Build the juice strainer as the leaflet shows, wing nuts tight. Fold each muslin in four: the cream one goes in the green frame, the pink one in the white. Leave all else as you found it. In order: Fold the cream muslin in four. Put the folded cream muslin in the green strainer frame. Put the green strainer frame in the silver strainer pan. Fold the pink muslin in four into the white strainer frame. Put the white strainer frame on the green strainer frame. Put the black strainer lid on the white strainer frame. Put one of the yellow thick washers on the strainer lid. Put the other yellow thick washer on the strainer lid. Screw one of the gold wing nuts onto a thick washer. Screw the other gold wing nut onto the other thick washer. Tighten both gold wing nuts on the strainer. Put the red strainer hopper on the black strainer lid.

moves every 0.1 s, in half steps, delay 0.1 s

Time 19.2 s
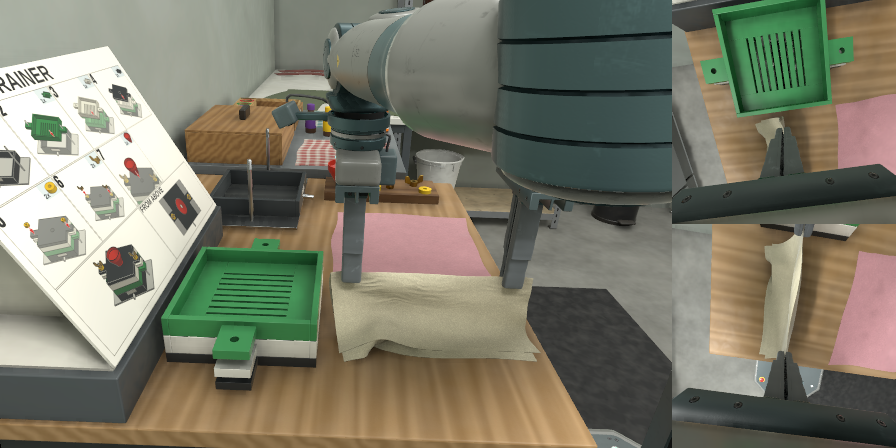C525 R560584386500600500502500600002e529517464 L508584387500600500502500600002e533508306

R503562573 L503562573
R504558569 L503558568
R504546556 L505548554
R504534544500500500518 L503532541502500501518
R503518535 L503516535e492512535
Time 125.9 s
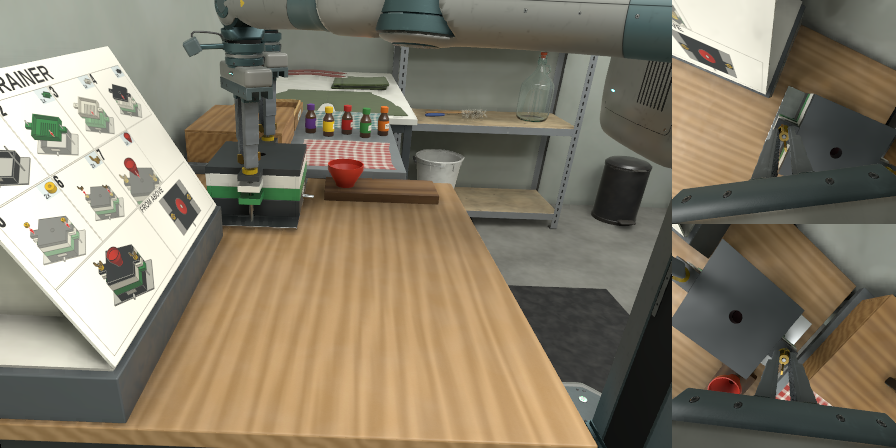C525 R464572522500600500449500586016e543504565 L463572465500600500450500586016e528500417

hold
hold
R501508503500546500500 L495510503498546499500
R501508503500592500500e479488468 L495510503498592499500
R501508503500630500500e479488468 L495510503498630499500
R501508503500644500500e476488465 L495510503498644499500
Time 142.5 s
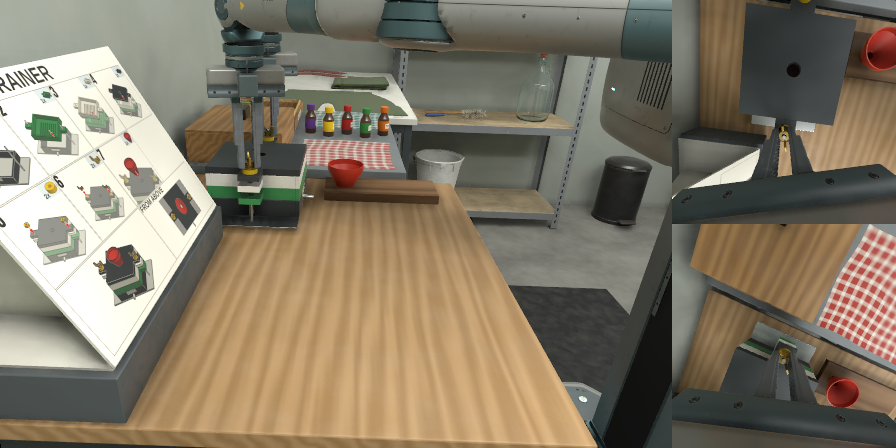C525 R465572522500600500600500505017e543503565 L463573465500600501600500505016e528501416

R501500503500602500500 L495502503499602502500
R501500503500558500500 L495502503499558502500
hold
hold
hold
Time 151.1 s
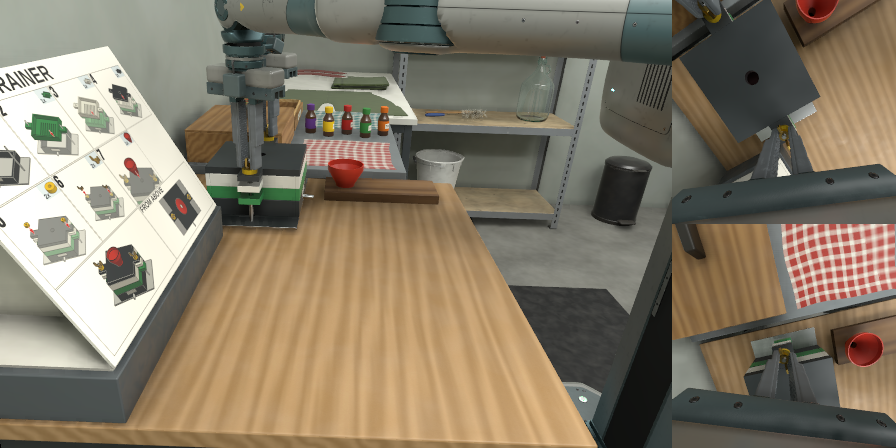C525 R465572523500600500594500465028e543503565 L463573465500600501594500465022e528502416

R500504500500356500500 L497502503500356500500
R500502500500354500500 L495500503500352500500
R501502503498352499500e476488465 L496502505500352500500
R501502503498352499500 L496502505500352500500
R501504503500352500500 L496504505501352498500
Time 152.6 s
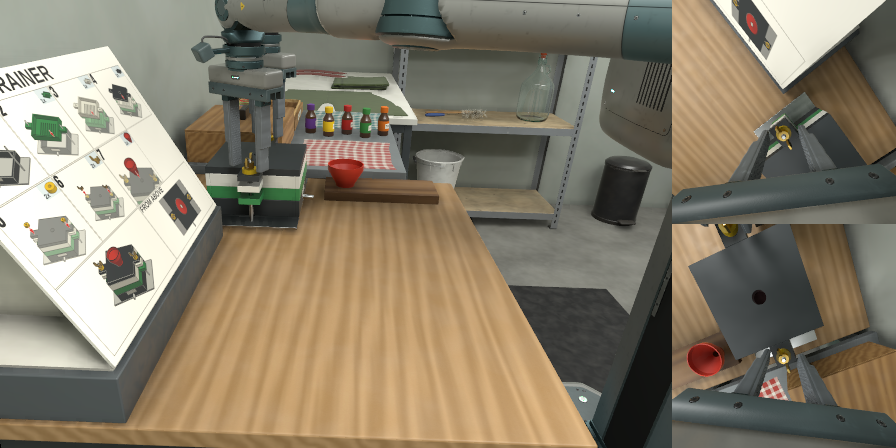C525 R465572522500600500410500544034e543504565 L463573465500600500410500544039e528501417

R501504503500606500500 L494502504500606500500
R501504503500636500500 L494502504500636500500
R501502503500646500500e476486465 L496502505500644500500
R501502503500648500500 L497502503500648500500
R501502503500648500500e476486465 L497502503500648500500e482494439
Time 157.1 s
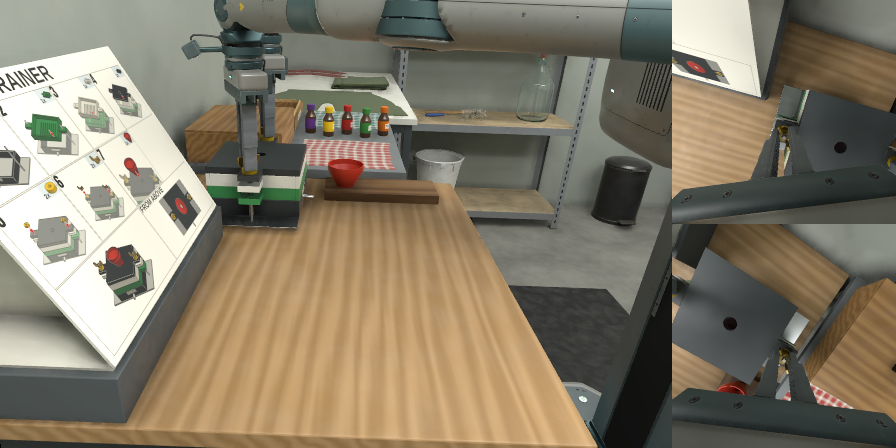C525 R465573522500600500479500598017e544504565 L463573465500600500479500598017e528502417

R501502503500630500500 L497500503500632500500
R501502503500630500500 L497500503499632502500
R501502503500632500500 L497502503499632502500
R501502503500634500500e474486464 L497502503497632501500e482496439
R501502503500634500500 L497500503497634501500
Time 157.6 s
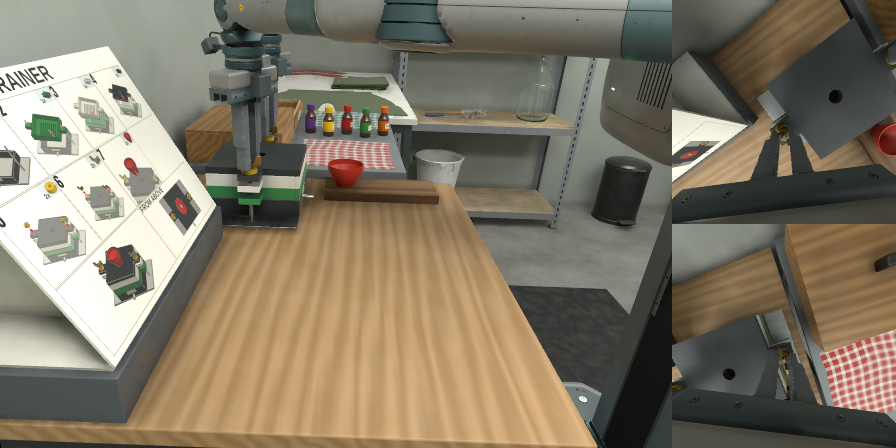C525 R465573522500600500556500583017e544504565 L463573465500600501556499583017e528502416

R501502503500636500500 L495500503497636501500
R501502503500630500500 L495500503499632502500
R499502502500600500500 L497500503499600502500
hold
hold
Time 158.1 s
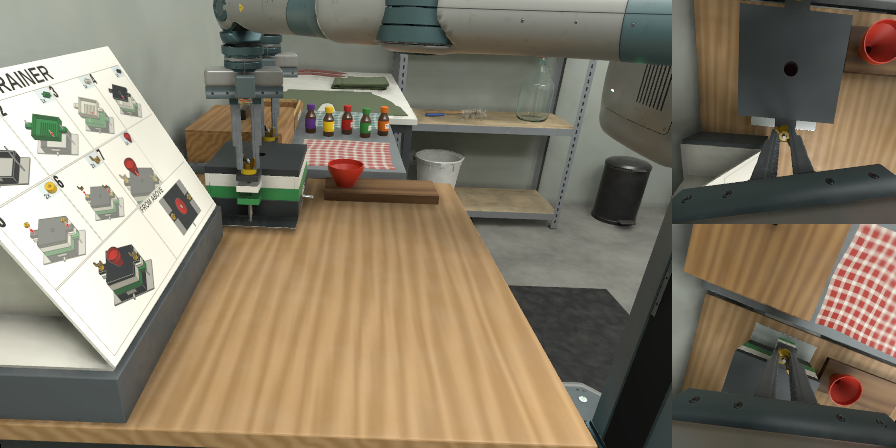C525 R465573522500600501599500515017e544504565 L463573465500600500599500515018e528502417

hold
hold
hold
R497500503499514502530 L501500504500516500530
R497498503 L501498504
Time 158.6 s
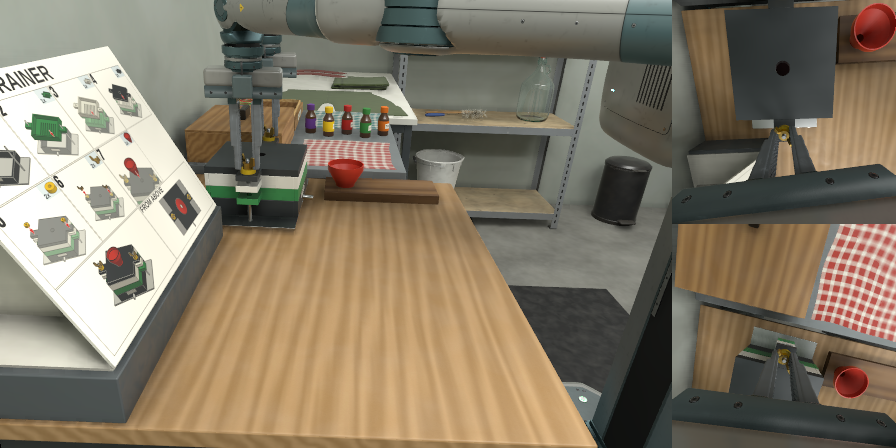C525 R465573522500600501600499507020e543504565 L463573465499600500600501507020e528502417

R499498502 L501496504
R502496501 L499494504
R502486501e478488465 L497486503e485482444
R502472501500500500503 L499472502
R508458501498496499500 L509456491
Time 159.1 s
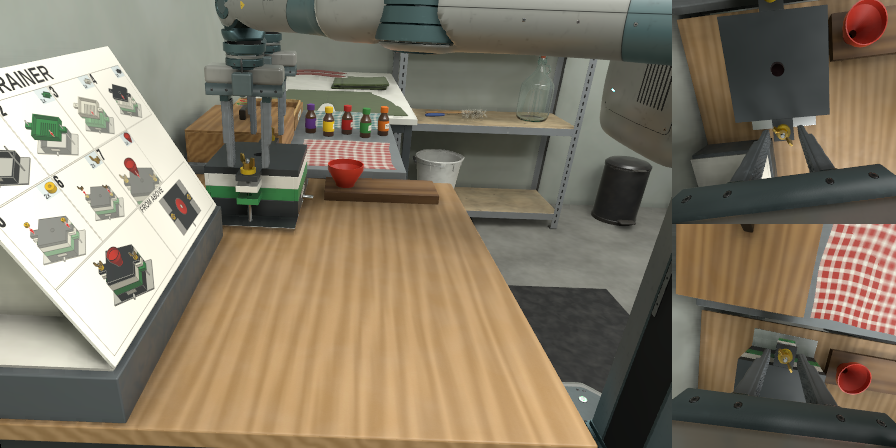C525 R465571522500600500600500501050e544504565 L463572465499600501600501501050e527502416

R515450499498488499505e482454473 L527446477
R527462494498476499500e487456481 L549454453
R537480489499466497506 L570470435
R546502488499458497500 L586486419
R549510487497456497506 L595496411
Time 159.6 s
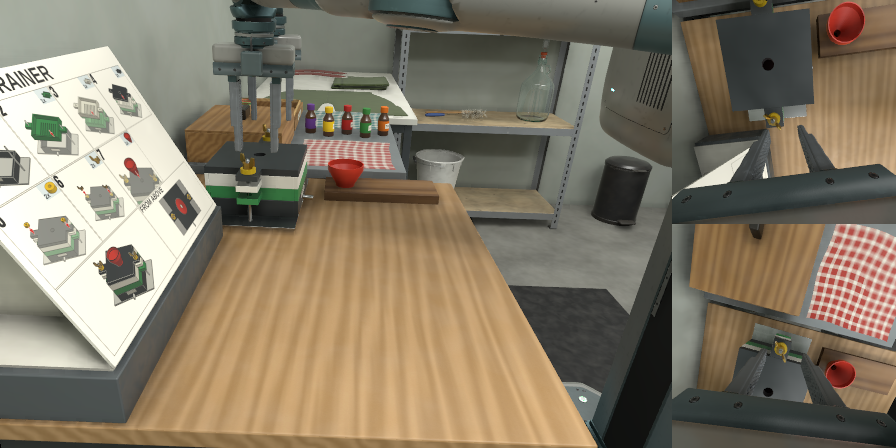C525 R468563522500600500599500512064e545499568 L469563459499600500600501500050e524494400

R550516489497454497500 L598500408e505490301
R551516487497454497506 L600502409e517488310
R551518487497452497500 L594502413
R551518487497452497506 L585504423
R551518487497452497500 L563502443
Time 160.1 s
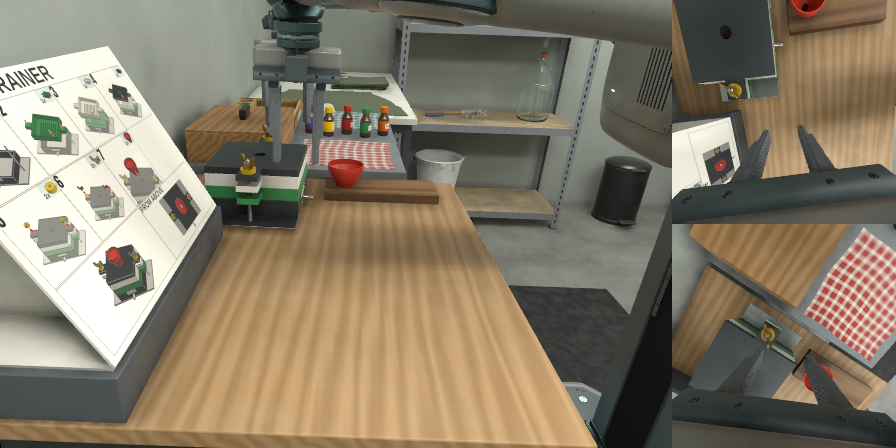C525 R478565518502600499590499543076e550501573 L488562440498600501600502500050e524490371

R551518487497454497507e485494482 L543502466
R551518487497454497500e485492482 L522502484
R550516489497454497506e484492480
R552516490497454497500e482494479
R551516487497454497506e480496478 L501502503
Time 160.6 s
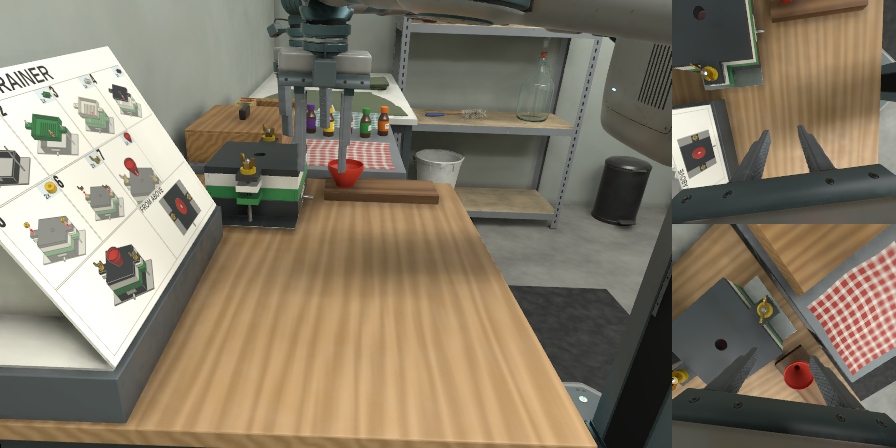C525 R488568516504600498571498570095e553502578 L497562432499600501600501500050e526489360

R551516487497454495500e479498476
R551516487497452495504e477496475
R551518487497452497500
R550522489497452497500
R549526493497454497500
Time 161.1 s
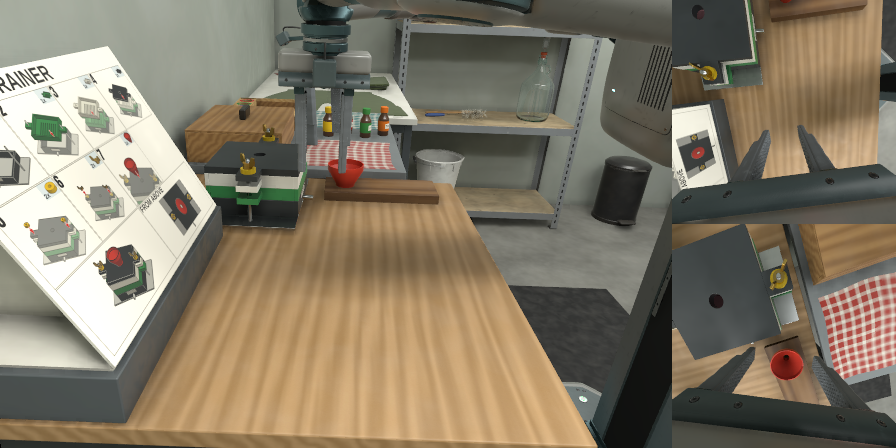C525 R498571513507600499544498590105e556503581 L497562432499600501600501501050e526489360

R546528496497454497500
R542530499497456497500
R538530500497458497500
R531526502497466497500
R523522501497476497500
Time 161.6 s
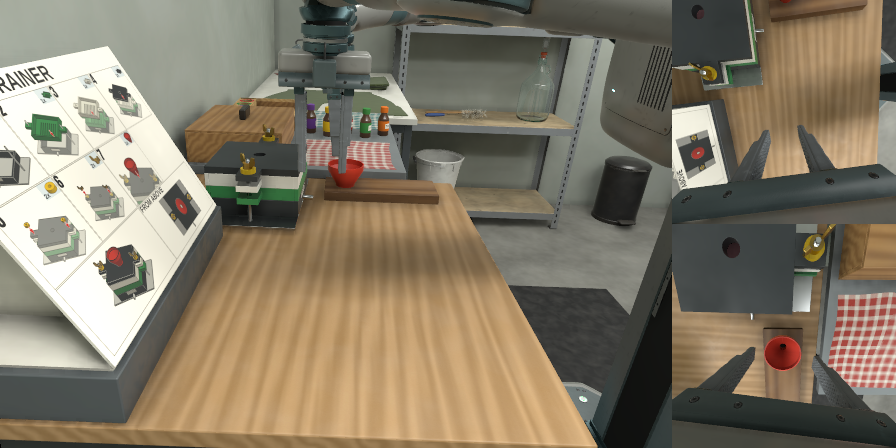C525 R508576511509600500513499599105e559506583 L497562432499600500600501501050e526489360

hold
hold
R501504503500498500500
R501502503
hold
hold
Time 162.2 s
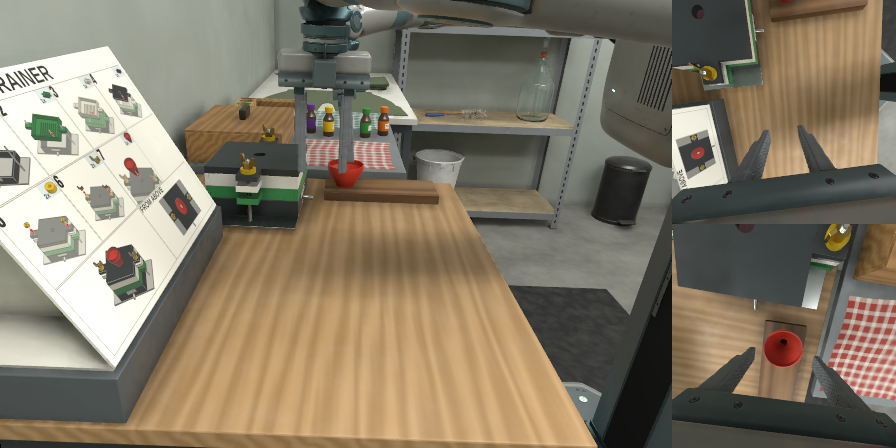C525 R510579511510600500502500600105e560508584 L497562432499600500600501501050e526489360

hold
hold
R499504502 L501500503
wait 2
R499508502
R497514501500500500496 L499500502
R498528499
R496540499500500500497
R498554499e459512459
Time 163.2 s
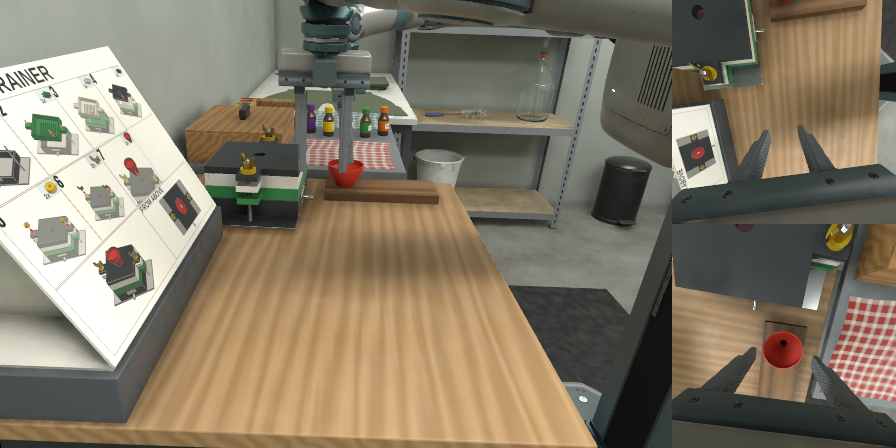C525 R510580511510600500502500600101e560508583 L497562432499600500600501501050e526489360

R498558499e459510459
R500552500e462510462 L501502503
R500540500
R502524501
R501512503498500499470
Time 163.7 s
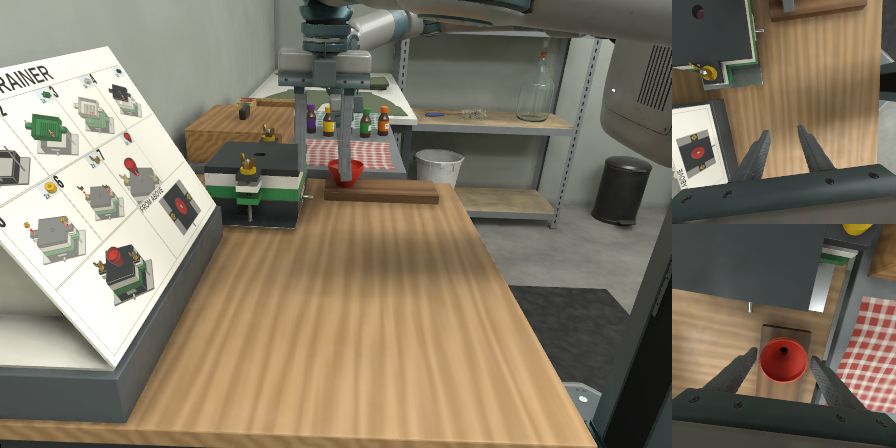C525 R510590511510600500502500600098e559512582 L497562432499600500600501501050e526489360

R501506503
hold
hold
R499496502500500500500
R499486502
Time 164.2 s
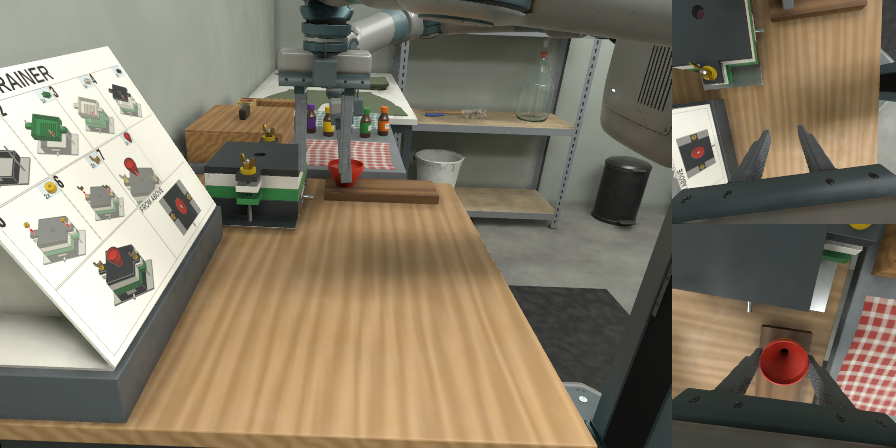C525 R510591511510600500502500600079e559513582 L497562432499600500600501501050e526489360

R500464500
R498446499
R487428496
R470418490
R449408483
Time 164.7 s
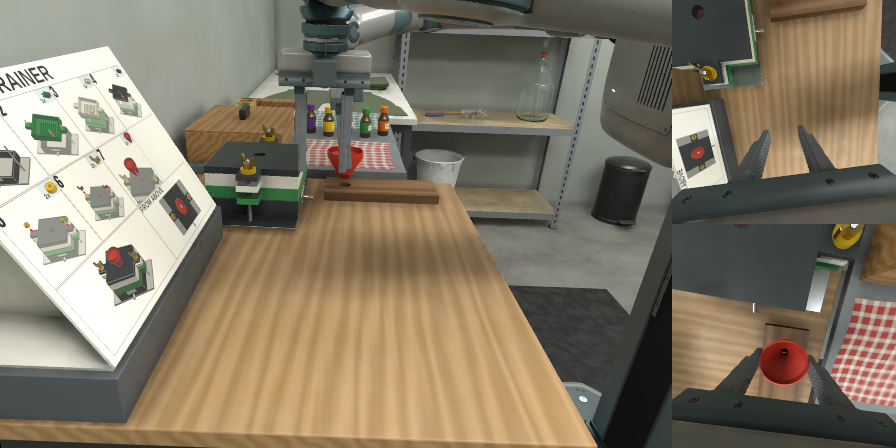C525 R508580510510600500502500600079e558508582 L497562432499600500600501501050e526489360

R432406477e418442416
R417412470e413442401
R406426466e407446387
R395452461e406464376
R386476458e406472363
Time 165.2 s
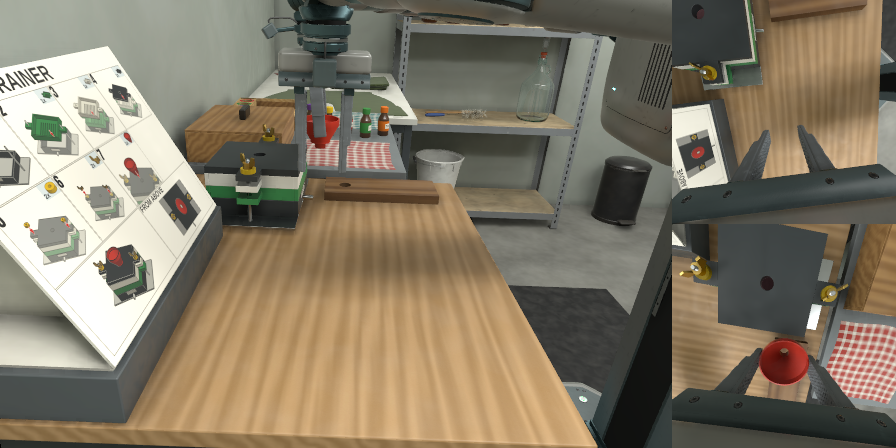C525 R491563504511599500502500600079e547500570 L497562432499600500600501501050e526489360

R380496456
R379508458
R396512463
R417512470
R447510482
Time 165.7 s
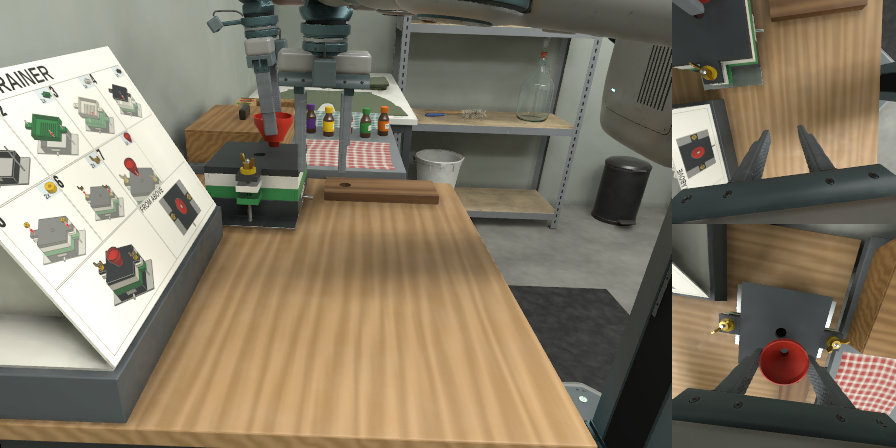C525 R468563495511599500502500600079e534499549 L497562432499600500600501501050e526489360

R469508492
hold
hold
hold
R501504503
hold
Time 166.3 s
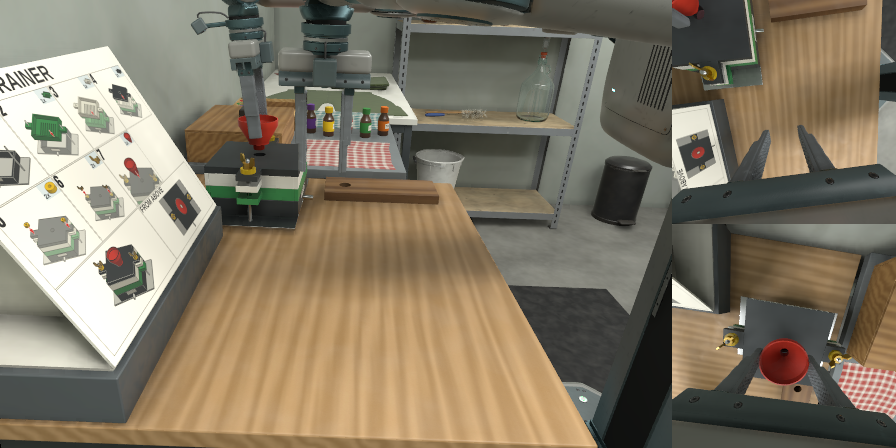C525 R464564494510599500502500600079e532500545 L497562432499600500600501501050e526489360

hold
hold
hold
R503502503
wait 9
R504506501
R504510501
R504514501
R503516503
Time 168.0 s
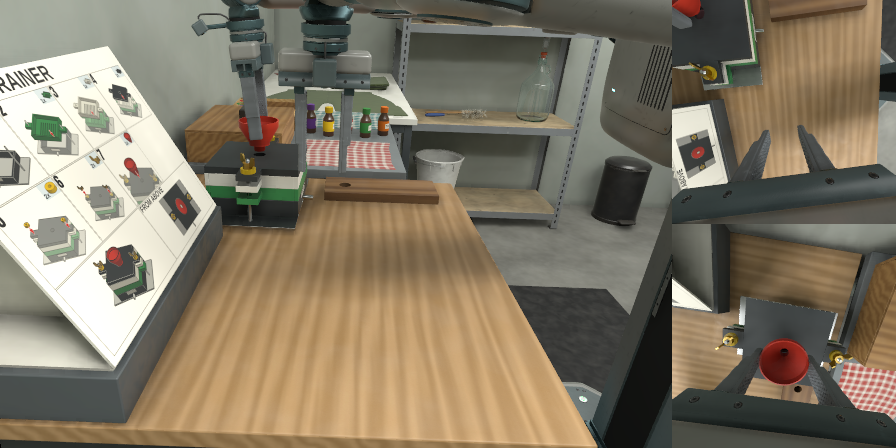C525 R465565494510599500502500600079e533500545 L497562432499600500600501501050e526489360

R503518503
R503522503
R502522501
R502522501
R502520501
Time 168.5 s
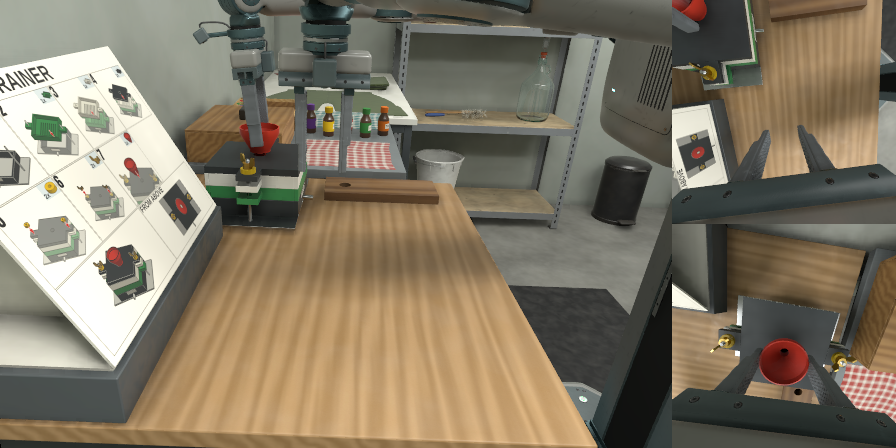C525 R465569494510599500502500600079e533503545 L497562432499600500600501501050e526489360

R501516503
R501512503
hold
hold
hold
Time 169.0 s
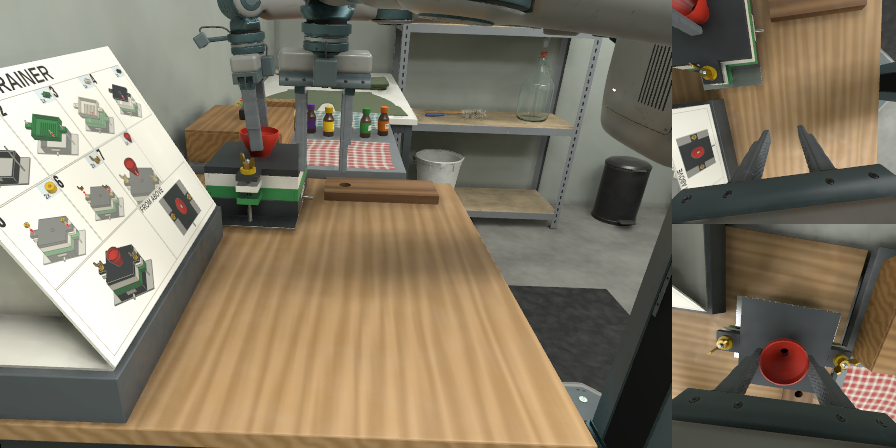C525 R465570494510600500502500600079e533503545 L498562432499600500600501501050e526489360

R501508503500500500525
R501506503
R501504503
R503496503
R503482503
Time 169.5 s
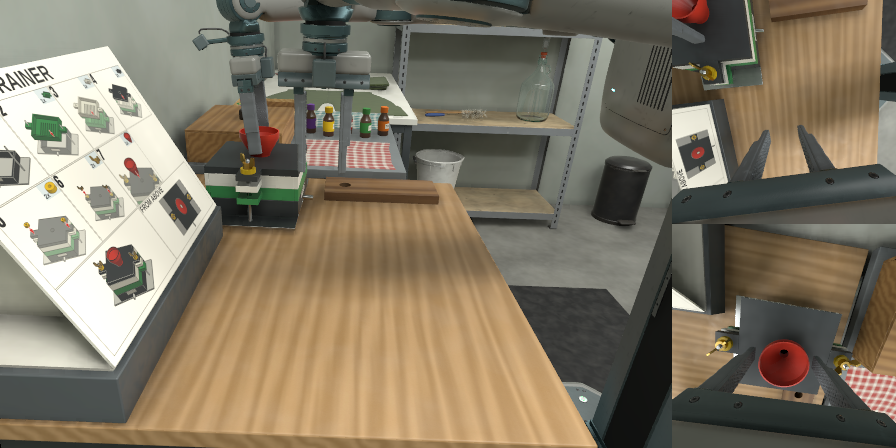C525 R465570494510599500502499600104e532504545 L497562432500600500600500501050e526489360

R503468503
R505444504e485452455
R513426506
R537422516
R566432528
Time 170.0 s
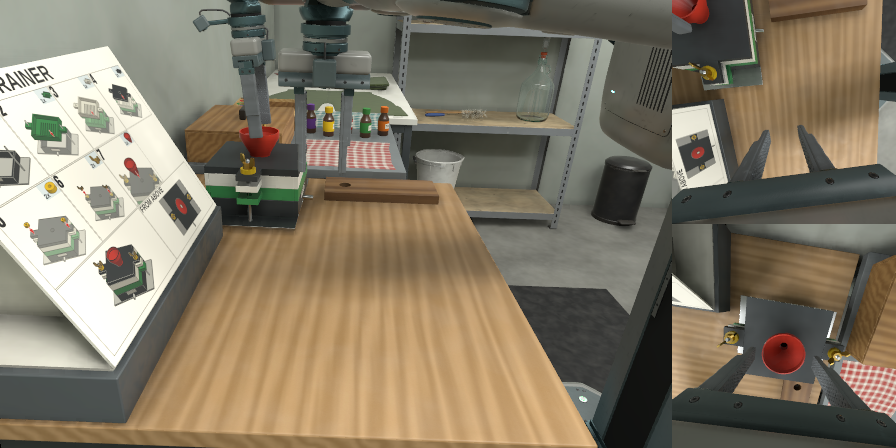C525 R466561494510600500502500600104e533499546 L497562432499600501600501501050e526489360

R595454544498500499500
R615470553
R626480559
R623484556e540480558
R602488547
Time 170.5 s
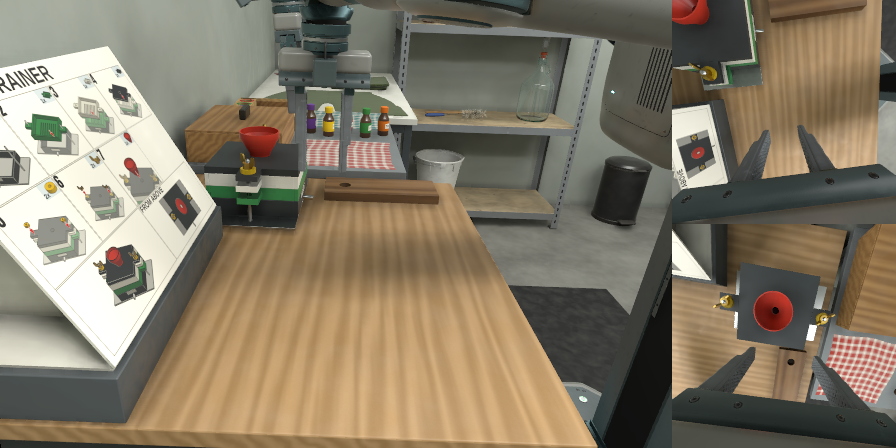C525 R488551504509600500502500600104e547494569 L497562432499600500600501501050e526489360

R575492534
R544498521
hold
hold
hold
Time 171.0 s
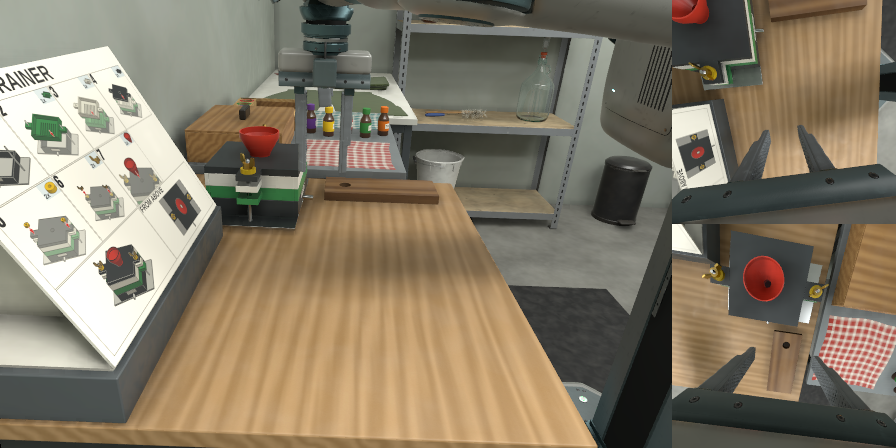C525 R498550508509600500502500600104e553494576 L497562432499600500600501501050e526489360

hold
hold
R501502503
hold
hold
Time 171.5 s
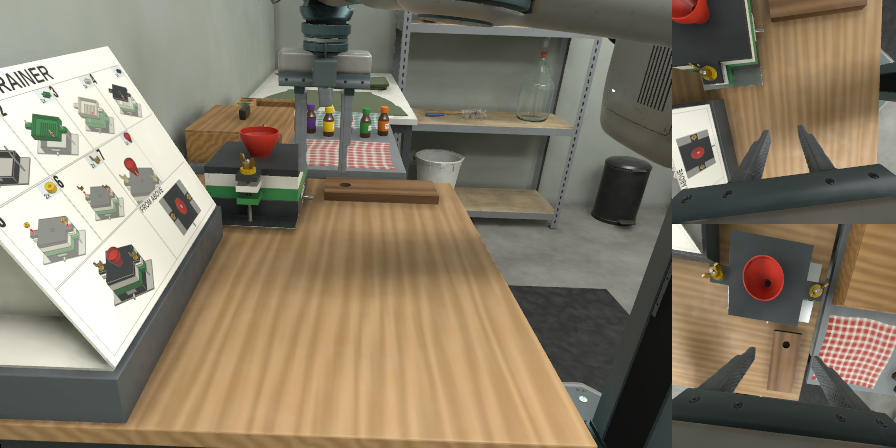C525 R498550508510600500502500600104e553494576 L497562432499600500600501501050e526489360

hold
hold
hold
hold
hold
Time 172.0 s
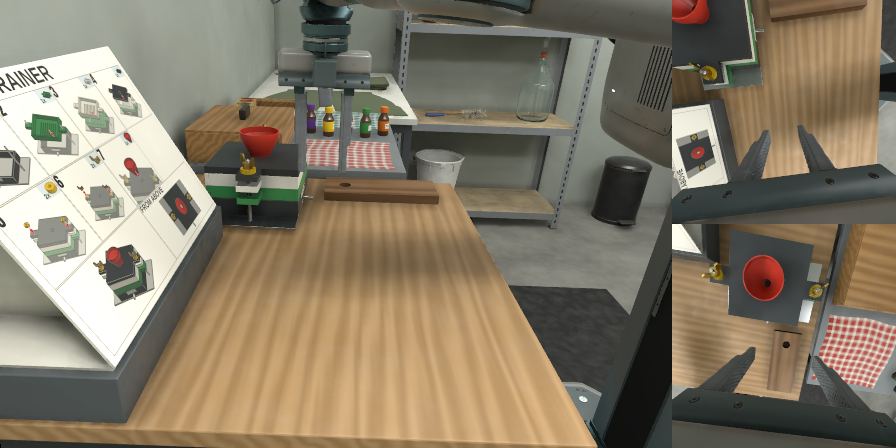C525 R498550508510600500502500600104e553494576 L497562432499600500600501501050e526489360

done
